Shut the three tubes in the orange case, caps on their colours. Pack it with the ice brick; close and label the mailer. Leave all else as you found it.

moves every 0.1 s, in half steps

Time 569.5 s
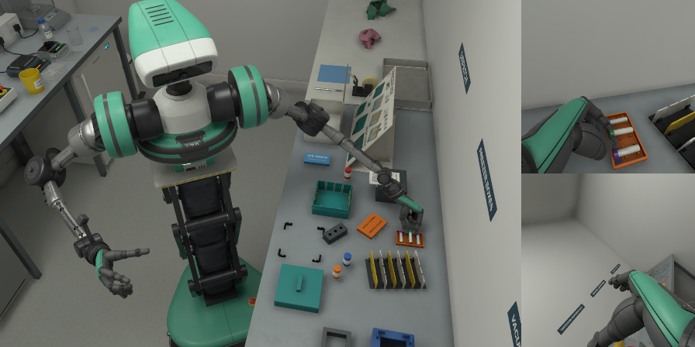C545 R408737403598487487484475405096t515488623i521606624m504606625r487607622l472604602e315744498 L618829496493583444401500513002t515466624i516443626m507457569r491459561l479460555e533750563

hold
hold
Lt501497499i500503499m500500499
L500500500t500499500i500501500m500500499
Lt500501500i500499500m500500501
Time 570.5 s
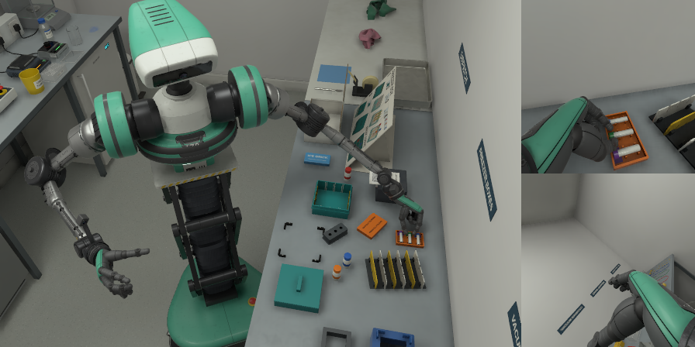C545 R408737403598486487484475405096t515488623i521606624m504606625r487607622l472604602e315744498 L618829496493583444401501513006t515469624i516440626m507457569r491459561l479460555e533750563

Li500498499l500501503
Lm500500502r500501503
L500496500i499500500m499500502r499500502l500501502
L500482502m499500502r499500502
L501466504m500500502r500500502l500500501
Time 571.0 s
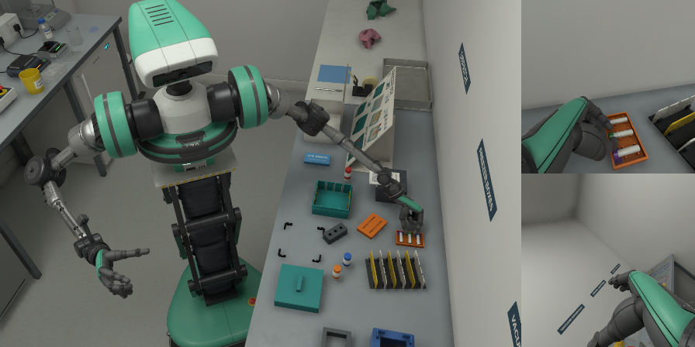C545 R408737403598487487484475405096t515488623i521606624m504606625r487607622l472604602e315744498 L618828496493583444401501513006t515468624i515438626m506457573r490460565l479461559e533749564

L501458506
L499460504m500500501r500500501
L498474502
L498488500
hold
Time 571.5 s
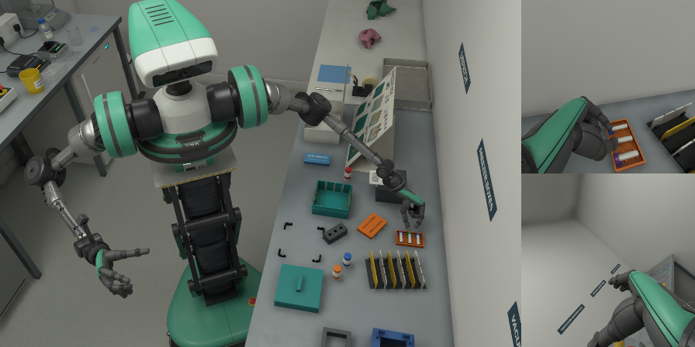C545 R408737403598486487484475405096t515488623i521606624m504606625r487607622l472604602e315744498 L618821497493583444401501513005t515468624i515439626m506457574r490460566l478461559e535743569

hold
hold
L481498502516512491500t500505500i500495500
L462496504532522484500t500510500i500489500
L450494504543528481500t500515500i500484500
